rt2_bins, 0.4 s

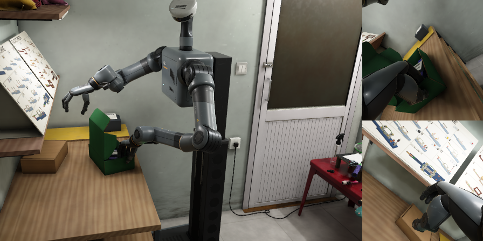R 568 -37 317, 26 -1 -96, 96 -3 26, 54, tips 17 11 124, 27 82 124, 6 82 125, -16 82 121. L 344 14 60, 25 -8 -97, -23 96 -13, 5, tips 17 -34 123, 24 -55 124, 6 -57 124, -14 -59 121. Base. Camera 639 1490 807, -34 -88 -34, -94 35 4

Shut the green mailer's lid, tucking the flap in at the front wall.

0 128 128 128 128 128 128 111 128 128 128 128 128 128 128 128 128 128 128 128 162 134 127 141 118 103 255 128 127 128 128 129 128 128 128 128 128 130 127 128 128 128
